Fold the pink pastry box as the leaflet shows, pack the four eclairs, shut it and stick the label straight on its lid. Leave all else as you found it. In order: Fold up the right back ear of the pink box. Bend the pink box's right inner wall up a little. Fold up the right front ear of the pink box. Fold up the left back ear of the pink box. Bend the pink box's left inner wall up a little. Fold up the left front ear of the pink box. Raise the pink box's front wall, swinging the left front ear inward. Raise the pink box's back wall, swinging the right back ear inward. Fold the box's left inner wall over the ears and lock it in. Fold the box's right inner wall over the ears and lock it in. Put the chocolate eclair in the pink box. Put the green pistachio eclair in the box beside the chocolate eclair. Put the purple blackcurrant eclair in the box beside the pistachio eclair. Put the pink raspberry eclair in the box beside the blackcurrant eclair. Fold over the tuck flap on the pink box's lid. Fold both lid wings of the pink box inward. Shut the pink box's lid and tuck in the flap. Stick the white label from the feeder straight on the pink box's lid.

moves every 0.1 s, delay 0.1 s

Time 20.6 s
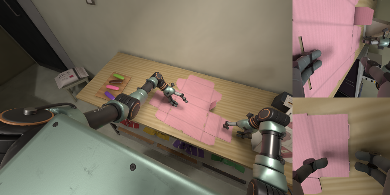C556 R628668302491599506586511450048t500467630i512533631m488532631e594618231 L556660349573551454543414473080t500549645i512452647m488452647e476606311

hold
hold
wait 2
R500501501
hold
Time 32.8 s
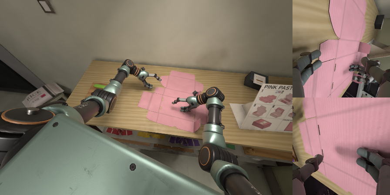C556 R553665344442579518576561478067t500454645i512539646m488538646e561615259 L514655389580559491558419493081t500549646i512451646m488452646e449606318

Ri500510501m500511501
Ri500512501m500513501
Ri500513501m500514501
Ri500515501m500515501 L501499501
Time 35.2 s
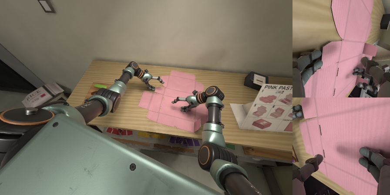C556 R553663345442580518576560477073t500454645i512544647m488544646e562615260 L521661388579561491560420493081t500549646i512452646m488451646e456605319

L520475494499500496500
Rm500523498 L526465491499500495500m500506501
L531467489498500493500m500513501
Ri500519499 L537478486497500490500m500517502
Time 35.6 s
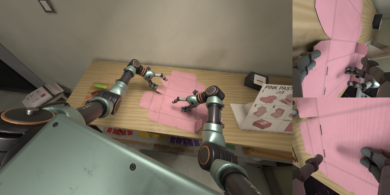C556 R554663345443580518577560477077t500454645i512548646m488548646e562615260 L528649386582556492556418492085t500549645i512451646m488442645e457608316

L542490484497500489500m500517502
Ri500516500m500518499 L543506484497500489500m500511503
Ri500515500 L538519488497500491500i500490501
R499514497i500515500m500518499 L532525492499500496500i500496500m500502501
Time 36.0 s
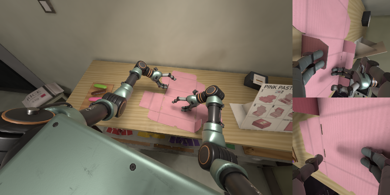C556 R553663345443580518577560477076t500454645i512547646m488547646e561615260 L543649381589545489545411494077t500550646i512453646m488459647e463608314

Rm500518499 L525534494500499504500m500499500
Ri500516500 L516521496m500496500
L501488500500500500500m500494500
Ri500515500 L487462504500500496500m500494499
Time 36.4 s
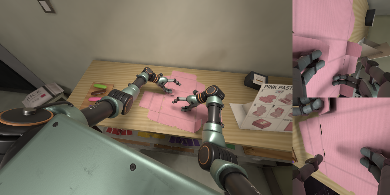C556 R553663345443580518577560477075t500454645i512546647m488546647e561615260 L550656379587548490547412495077t500550645i512453646m488458647e469605316

Rm500518499 L474457508500500498500
L466465508500501504500t500497500i500502500m500501499
Ri500515500 L461483503502501511500t500493500i500505500m500505500
L461501497503502516500t500489500i500508500m500509500
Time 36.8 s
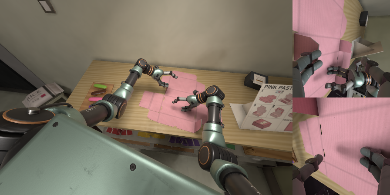C556 R554663345443580518577560477075t500454645i512546647m488546647e561615260 L536640381585552491551414493075t500547645i512454646m488455646e459611313

Ri500514500m500517499 L465514491504502519500t500500499i500501500m500502500
L470518490504503519500t500496500i500505500m500505497
L471520489504503519500t500502499i500500498m500498498
L470521489504503519500t500497496i500502497m500500497
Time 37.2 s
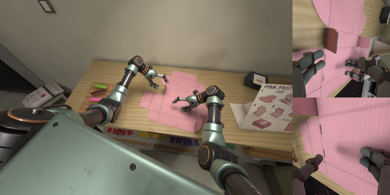C556 R554663345443580518577560477075t500454645i512546647m488546647e561615260 L522647377568573492572432486065t500542645i512459646m488461645e454615309

Ri500513500m500517500 L471521489504503519500t500494499i500504500m500502501
L471521489503503519500t500498495i500503493m500503493
Rm500516500 L471522488503504520500t500498493i500503493m500503493
L471521488503504520500t500499493
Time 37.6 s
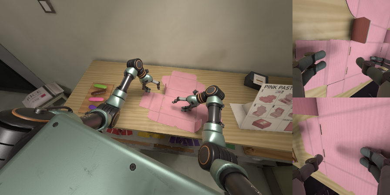C556 R554663345443580518577560477075t500454645i512546647m488546647e561614260 L508657372545589494587455479058t500538640i512463640m488464639e453618304

Ri500513500 L471521488503504520500t500498495i500502494m500502495
L471521489503503519500t500499497i500504493m500504493
Ri500512500 L471522489502504519500t500499498i500504494m500504494
L475519490502503517500t500499497
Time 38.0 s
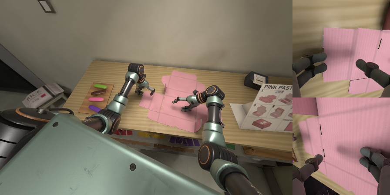C556 R554663345443580518577560477075t500454645i512546647m488546647e561614260 L495666367518598496594481473052t500536634i512467632m488468632e454622298

Rm500516499 L487510495501502510500t500498497
Lt500497498i500501499m500501499
Lt500498502i500503499m500503499
Ri500512500 Lt500499500i500500499m500499500
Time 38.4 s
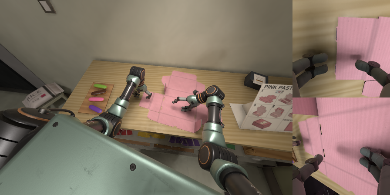C556 R554663345443580518577560477075t500454645i512546647m488545647e561614260 L491668366510599497595490471048t500534632i512469631m488469630e455622296

Lt500500498i500499500m500499500
Lt500500497
Ri500511500 L501501501
L501502502
hold
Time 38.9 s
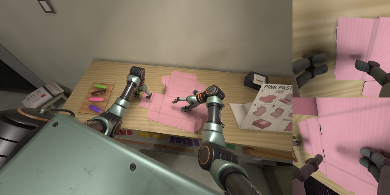C556 R554663345443580518577560477075t500454645i512545646m488545647e561614260 L492668366510599497595490471048t500533630i512468630m488468630e455622296

hold
hold
L507512502500501500500
L515521502500502500500
L519517500
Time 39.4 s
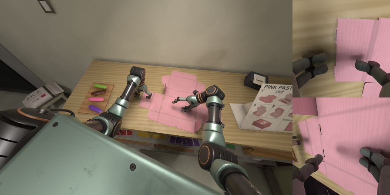C556 R554663345443580518577559477075t500454645i512545646m488545646e561614260 L493672366510599497595490470048t500533630i512468630m488468630e457622296

L518505497
L513497496501500502500m500500501
L509491497501500505500
L511484497503500510500i500505500m500505500
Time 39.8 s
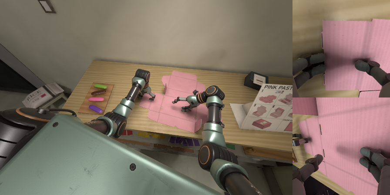C556 R554663345443581518577559477075t500454645i512546646m488546646e562614260 L499673366507600498595493469053t500533630i512463631m488463631e463621295

Ri500510501 L515476495504500511500i500507499m500507499
Rm500515500 L522474493501500503500i500509498m500509498
L528476491497500493500i500511498m500511498
L534482489494500484500i500513497m500513497
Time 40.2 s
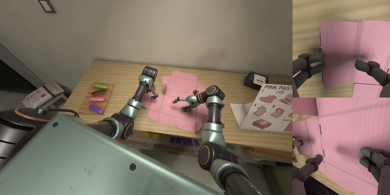C556 R554663345444581518577559477075t500454645i512546646m488546646e561614260 L503663365497600502595503470056t500533630i512460632m488460632e471619294

Ri500509501 L537487486493501481500t500501502i500514499m500515499
L520486479494501483500i500516499m500516499
L495485473494501487500t500503504i500509506m500510506
Ri500508500m500514499 L481484476495500487500t500503504i500499506m500499506
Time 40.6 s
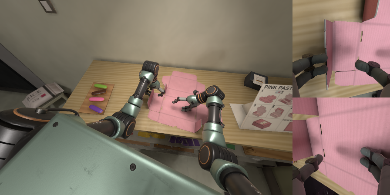C556 R554663345443580518577560477074t500454645i512545647m488544647e561615260 L511654358518598495594481470045t500534632i512472631m488472630e467622292

Ri500511500m500517499 L483487481495500484500t500501501i500494503m500493503
L486493484494500482500t500503505i500490506m500489506
Rm500518499 L489495486494500482500t500502503i500491504m500491504
Ri500511500 L492497486494500483500t500506507i500494506m500494506
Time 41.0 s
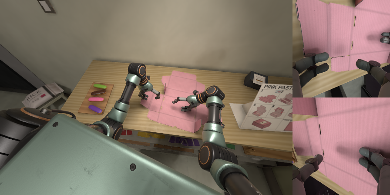C556 R554663345443580518577560477074t500454645i512545646m488544646e561615260 L505649350539591488587459472056t500538636i512465638m488465638e449626290

L492497486494501483500t500504503i500497502m500497502
L492497485494501482500t500504507i500497506m500498506
Ri500511501 L492497486494500482500t500501501i500497502m500498502
L492499486494500482500t500505504i500493505m500493505
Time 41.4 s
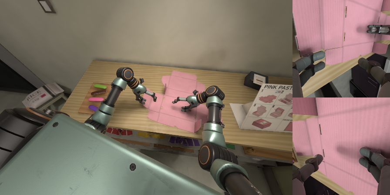C556 R554663345443580518577560477074t500454645i512545646m488545646e561614260 L502648344557580482576440475066t500543642i512460642m488460642e435626287

Rm500517500 L494503486494500483500t500501502i500497503m500497503
L499517487495500486500t500505502i500495502m500494502
L503529490497500490500
L504522495498500495500
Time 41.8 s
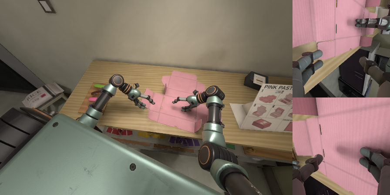C556 R554663345443580518577559477075t500454645i512546646m488545646e562615260 L501651337575561476558421481076t500547646i512454647m488454646e422625280

L503509498
Li500499500
L500501501
L501503501
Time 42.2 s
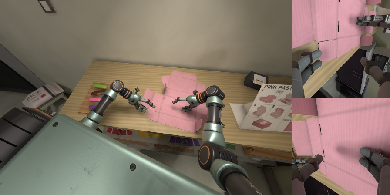C556 R554663345443580518577560477074t500454645i512545646m488545646e561615260 L501655336577559475556419482079t500549646i512453646m488452646e422625279

L506514499
Ri500510501 L512523497
L515519496
Rm500517499 L515507496
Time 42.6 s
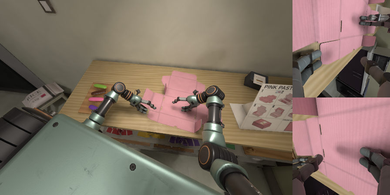C556 R554663345443580518577559477074t500454645i512545647m488545647e561614260 L504662335577559475556419482079t500549646i512453646m488452646e428627277

L511496497501500503500
L512489497501500505500m500500501
L518477495503500510500
Ri500509501 L521470494504500512500i500505501m500505501
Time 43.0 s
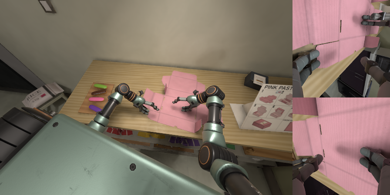C556 R554663345444581518577559477075t500454645i512546647m488546646e562615260 L508659334573565477562424480085t500549646i512447646m488447646e434628276

L507479499501500505500i500508501m500508501
Rm500516500 L490497504498500496500i500510501m500510501
L481520507497500491500
L485532505497500490500i500501500m500501500
